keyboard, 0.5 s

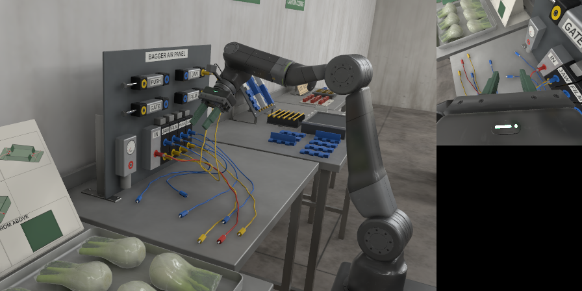R -36 314 1259, -50 71 -50, -71 -1 70, 45. Base. Camera 538, 2 29 96, 100 -6 0

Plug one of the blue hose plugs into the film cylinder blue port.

> a26 f107 s28 q21
